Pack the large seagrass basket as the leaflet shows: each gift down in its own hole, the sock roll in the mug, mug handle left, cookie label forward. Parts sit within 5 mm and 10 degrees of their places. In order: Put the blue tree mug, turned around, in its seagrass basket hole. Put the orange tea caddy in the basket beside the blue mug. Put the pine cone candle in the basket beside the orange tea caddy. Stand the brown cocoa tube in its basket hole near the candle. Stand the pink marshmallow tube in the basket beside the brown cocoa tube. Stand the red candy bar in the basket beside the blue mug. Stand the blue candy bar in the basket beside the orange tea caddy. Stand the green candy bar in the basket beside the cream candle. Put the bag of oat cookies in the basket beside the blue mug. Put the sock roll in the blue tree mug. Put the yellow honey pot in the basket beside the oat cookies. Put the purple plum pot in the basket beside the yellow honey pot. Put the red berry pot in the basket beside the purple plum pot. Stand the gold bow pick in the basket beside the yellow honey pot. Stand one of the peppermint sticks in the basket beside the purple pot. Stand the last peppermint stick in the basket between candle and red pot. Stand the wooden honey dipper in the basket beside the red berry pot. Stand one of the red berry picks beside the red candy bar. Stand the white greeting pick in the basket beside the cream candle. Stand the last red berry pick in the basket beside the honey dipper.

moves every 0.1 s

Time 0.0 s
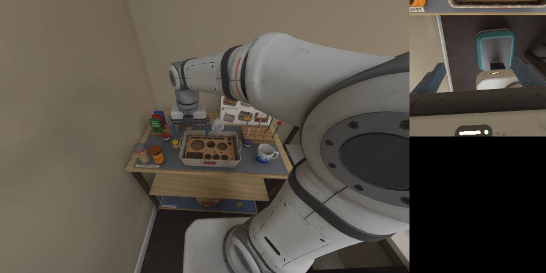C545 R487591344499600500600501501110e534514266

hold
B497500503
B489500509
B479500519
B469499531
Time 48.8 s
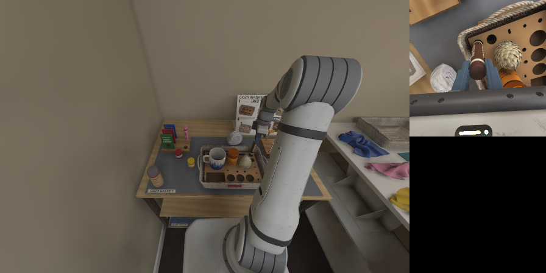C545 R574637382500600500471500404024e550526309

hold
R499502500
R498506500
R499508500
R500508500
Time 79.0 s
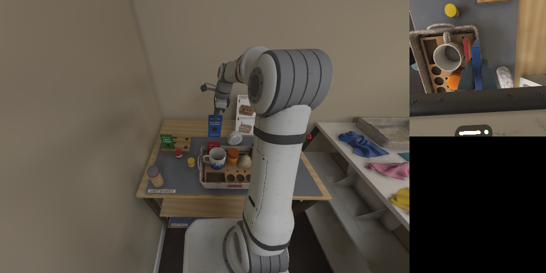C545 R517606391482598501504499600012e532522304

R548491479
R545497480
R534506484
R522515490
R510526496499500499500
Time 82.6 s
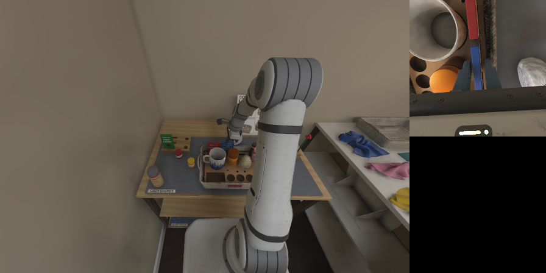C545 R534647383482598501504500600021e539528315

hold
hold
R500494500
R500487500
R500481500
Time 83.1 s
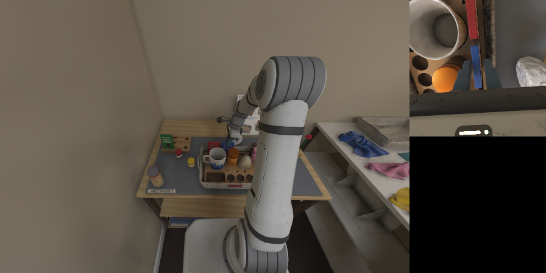C545 R534643384482598501504500600022e539527313

R498480500500500500511
R489482502500500499500
R478486504
R464490507500500498500
R454493509500500498500
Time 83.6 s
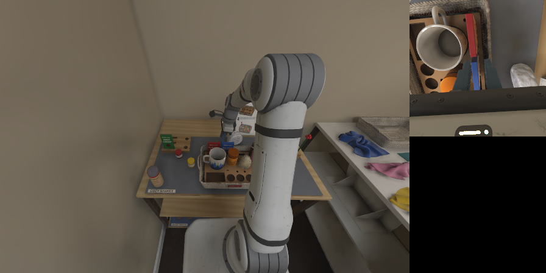C545 R523635386485599501504500600022e535525310

R449495510500500497500
R448496510500500497500
R448497510500500498500
R447498510500500498500
R448499511500500498500
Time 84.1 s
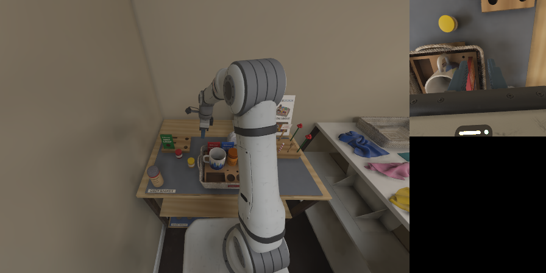C545 R495634392490600500504500600033e523528314

R448499511500500498500
R448500510500500498500
R448500510500500498500
R448500510501500497500
R448501510
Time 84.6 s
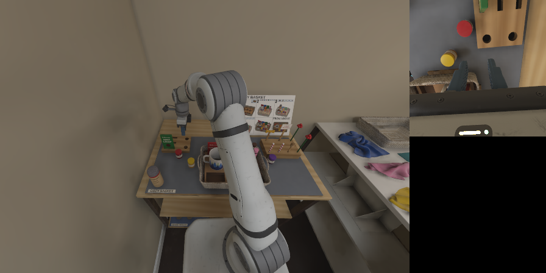C545 R471633397495600500504500600033e509536321

R447502509500500498500
R449503510500500498500
R452505510500500498500
R458507508500500498500
R471509505
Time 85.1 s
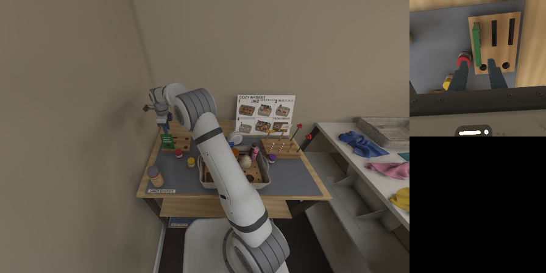C545 R443636403500600500504500600033e493550328

R484509502
R495505501501500500500
hold
R500500500
R500500500
R500501500
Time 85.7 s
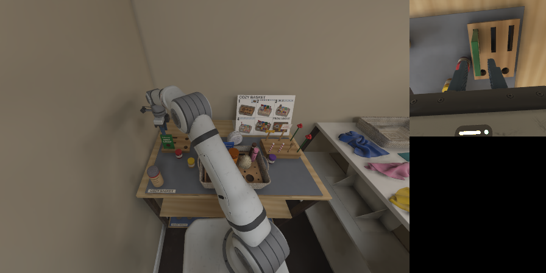C545 R441638403500600500504500600033e490553330

R500505499
R500511498
R501517498
R501521499
R500520499499499500500
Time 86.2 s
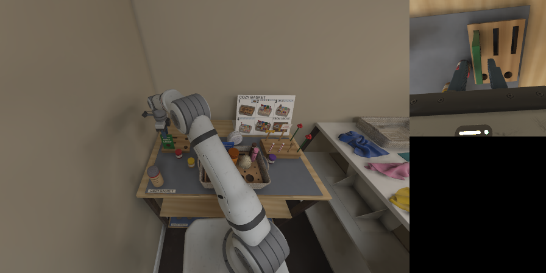C545 R441646403500600500504500600033e490555331

R500515500
R500507500500500500500
hold
hold
R500500500500500500468
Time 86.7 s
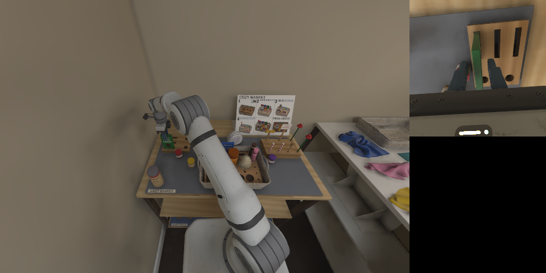C545 R441649403500600500503500600033e489557332

R500500500
hold
hold
hold
hold
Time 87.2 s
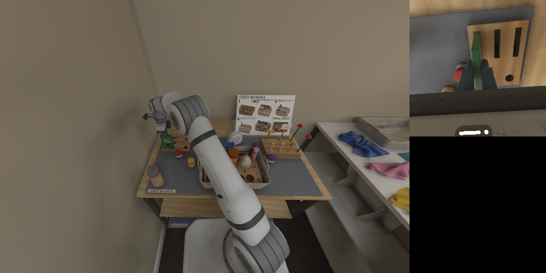C545 R441649403500600500503500600011e489557332

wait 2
R500493500
R500486500
R500477500
R501474500
R506476501
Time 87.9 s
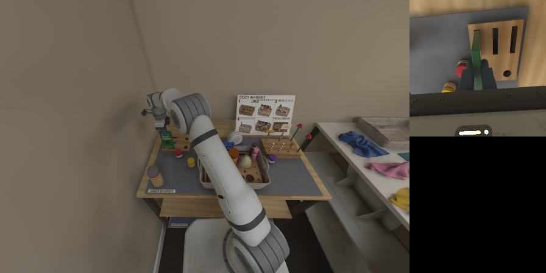C545 R441641403500600500503500600011e490554330

R513480502
R526480504
R538477505
R547476504
R550477502
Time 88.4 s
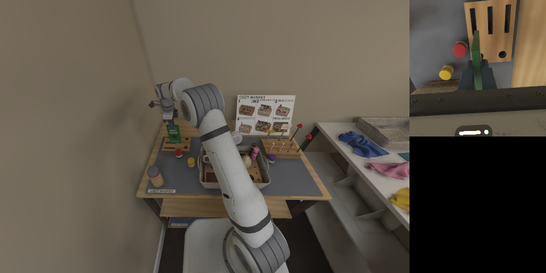C545 R454631404500600500503500600011e500545327

R552478501
R553479500
R553480498
R553481497
R553482495
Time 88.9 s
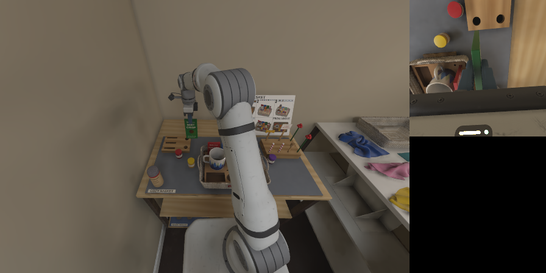C545 R484619404499600500503500600011e514534321

R554483494
R553483492
R553484491
R553485490
R554486488
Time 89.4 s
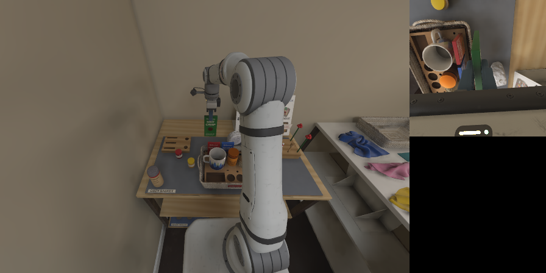C545 R509612399499600500503500600011e527526312

R553486486
R553487485
R553489484
R553492482
R550496480
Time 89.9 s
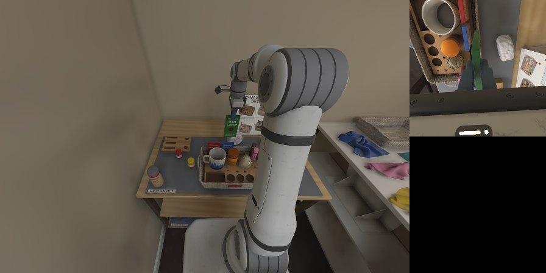C545 R540605390499600500503500600011e537521301

R546500480
R534506484
R521513489
R509523495
R503531499
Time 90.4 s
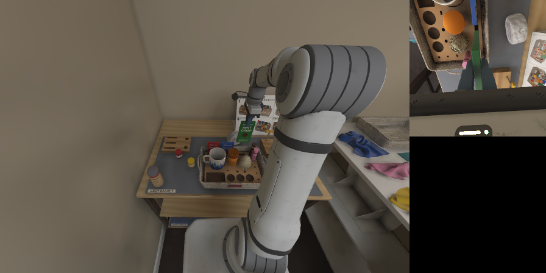C545 R555611383500600500503500600011e541520298

R500537500
R499540499
R499536499
R500529499
R500522500
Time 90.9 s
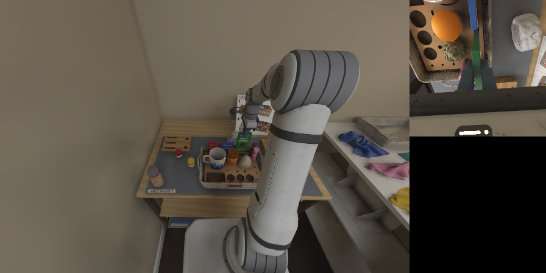C545 R555629383500600500503500600011e542523305

R500516500
R500509500
hold
hold
hold
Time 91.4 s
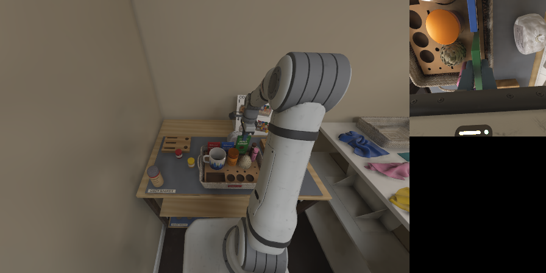C545 R555634383500600500503500600011e543524307

R500502499
R499505499
R499507499
R500506499
R500506499
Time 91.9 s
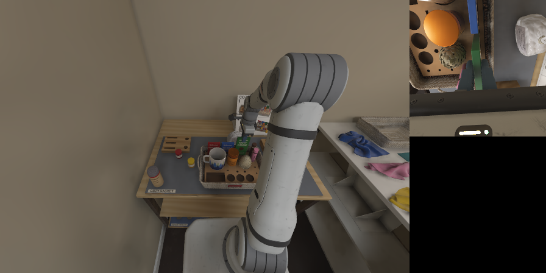C545 R555637382500600500503500600011e543525308

R500505499
R500503500
hold
hold
hold
R500504500
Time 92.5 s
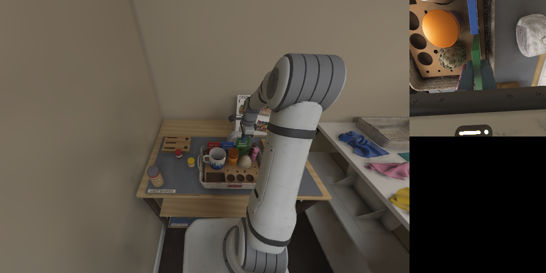C545 R555638383500600500504500600011e543525309

R500509500
R500513500
R500514500
R500513500
R500510499
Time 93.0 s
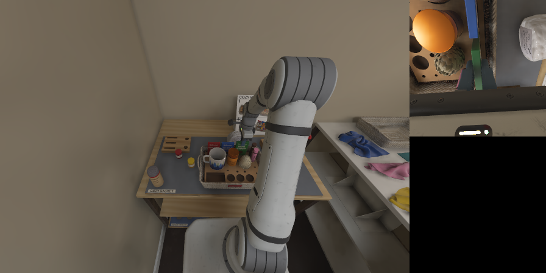C545 R555645383500600500504500600011e543527313

R499506499
R500503499500500500510
R500501500
R500500500
hold
